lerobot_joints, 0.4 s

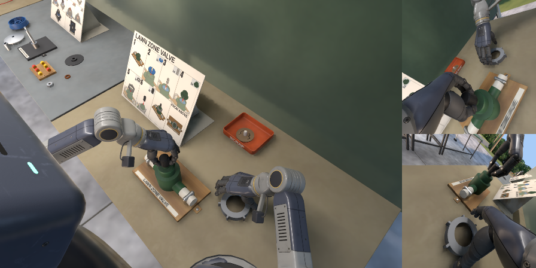R joints 60 35 -76 95 67 -85 -61, 411 -136 40, 0 0 -100, 10 100 0, 96, tips 15 -19 119, 21 113 120, 4 113 121, -13 114 117, -27 105 101. L joints 60 53 -86 118 56 -73 2, 409 103 135, 0 0 -100, -65 76 0, 22, tips 14 -25 124, 23 -62 125, 6 -62 125, -10 -43 56, -22 -42 51. Torso joints 645. Base. Camera 57 -209 831, 56 28 -78, 41 -91 -4
{"right_j1.pos": 60.1, "right_j2.pos": 35.1, "right_j3.pos": -75.7, "right_j4.pos": 95.3, "right_j5.pos": 67.3, "right_j6.pos": -84.7, "right_j7.pos": -61.1, "right_grip.pos": 100, "right_thumb_x.pos": 15.1, "right_thumb_y.pos": -19.4, "right_thumb_z.pos": 119.3, "right_index_x.pos": 21.1, "right_index_y.pos": 113.0, "right_index_z.pos": 120.3, "right_middle_x.pos": 4.2, "right_middle_y.pos": 113.1, "right_middle_z.pos": 121.2, "right_ring_x.pos": -12.8, "right_ring_y.pos": 114.0, "right_ring_z.pos": 117.5, "right_little_x.pos": -26.9, "right_little_y.pos": 105.3, "right_little_z.pos": 101.5, "left_j1.pos": 60.0, "left_j2.pos": 52.6, "left_j3.pos": -86.0, "left_j4.pos": 118.4, "left_j5.pos": 55.6, "left_j6.pos": -72.7, "left_j7.pos": 2.0, "left_grip.pos": 23, "left_thumb_x.pos": 14.2, "left_thumb_y.pos": -25.3, "left_thumb_z.pos": 124.3, "left_index_x.pos": 23.1, "left_index_y.pos": -62.4, "left_index_z.pos": 124.9, "left_middle_x.pos": 5.6, "left_middle_y.pos": -61.9, "left_middle_z.pos": 125.2, "left_ring_x.pos": -10.0, "left_ring_y.pos": -42.6, "left_ring_z.pos": 56.1, "left_little_x.pos": -22.0, "left_little_y.pos": -42.0, "left_little_z.pos": 50.8, "t1.pos": 644.8, "forward.pos": 0.0, "left.pos": 0.0, "turn_left.pos": 0.0}

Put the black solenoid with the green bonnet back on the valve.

{"right_j1.pos": 60.7, "right_j2.pos": 34.0, "right_j3.pos": -76.5, "right_j4.pos": 94.2, "right_j5.pos": 66.5, "right_j6.pos": -83.8, "right_j7.pos": -62.5, "right_grip.pos": 100, "right_thumb_x.pos": 15.1, "right_thumb_y.pos": -14.4, "right_thumb_z.pos": 122.3, "right_index_x.pos": 21.1, "right_index_y.pos": 108.0, "right_index_z.pos": 123.4, "right_middle_x.pos": 4.2, "right_middle_y.pos": 108.1, "right_middle_z.pos": 124.4, "right_ring_x.pos": -12.8, "right_ring_y.pos": 109.5, "right_ring_z.pos": 119.9, "right_little_x.pos": -27.9, "right_little_y.pos": 106.3, "right_little_z.pos": 100.4, "left_j1.pos": 59.4, "left_j2.pos": 53.1, "left_j3.pos": -85.2, "left_j4.pos": 118.6, "left_j5.pos": 56.2, "left_j6.pos": -73.3, "left_j7.pos": 2.5, "left_grip.pos": 28, "left_thumb_x.pos": 14.2, "left_thumb_y.pos": -21.7, "left_thumb_z.pos": 124.6, "left_index_x.pos": 23.3, "left_index_y.pos": -65.4, "left_index_z.pos": 125.1, "left_middle_x.pos": 5.6, "left_middle_y.pos": -64.8, "left_middle_z.pos": 125.3, "left_ring_x.pos": -10.1, "left_ring_y.pos": -42.4, "left_ring_z.pos": 56.1, "left_little_x.pos": -21.5, "left_little_y.pos": -41.6, "left_little_z.pos": 51.1, "t1.pos": 644.8, "forward.pos": -0.2, "left.pos": -0.1, "turn_left.pos": 0.0}
